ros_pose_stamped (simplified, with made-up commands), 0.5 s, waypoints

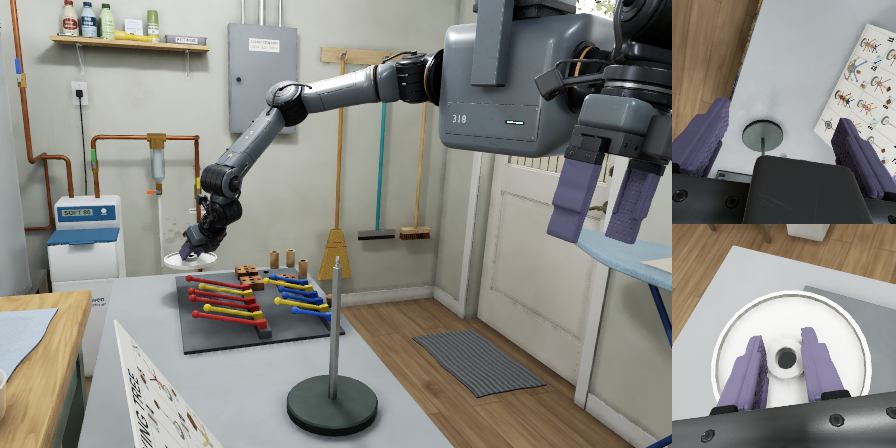R 468 -639 124, 12 -72 -68, -99 -16 -1, 32. L 521 413 433, 12 -10 -99, 98 -15 14, 94. Base. Camera 1037 610 550, -64 -73 -24, -76 65 4
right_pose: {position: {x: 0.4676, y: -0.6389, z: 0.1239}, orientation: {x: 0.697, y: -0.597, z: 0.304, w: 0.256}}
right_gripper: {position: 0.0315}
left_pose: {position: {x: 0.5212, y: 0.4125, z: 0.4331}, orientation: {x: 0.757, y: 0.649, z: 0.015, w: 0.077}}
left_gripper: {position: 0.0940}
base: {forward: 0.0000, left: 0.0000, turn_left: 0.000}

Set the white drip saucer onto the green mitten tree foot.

right_pose: {position: {x: 0.5107, y: -0.4753, z: 0.2118}, orientation: {x: 0.820, y: -0.412, z: 0.354, w: 0.179}}
right_gripper: {position: 0.0004}
left_pose: {position: {x: 0.5214, y: 0.4125, z: 0.4336}, orientation: {x: 0.757, y: 0.649, z: 0.015, w: 0.077}}
